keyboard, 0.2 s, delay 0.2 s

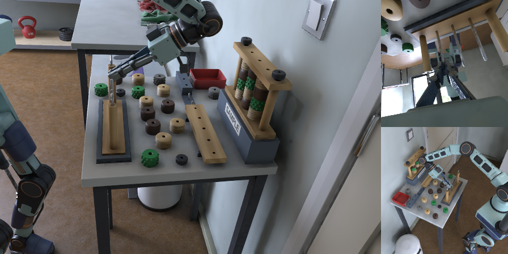R -158 394 794, -81 58 -10, 12 0 -99, 7. Camera 541, 6 57 82, 99 -11 0

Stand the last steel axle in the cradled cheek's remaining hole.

> r1 x7
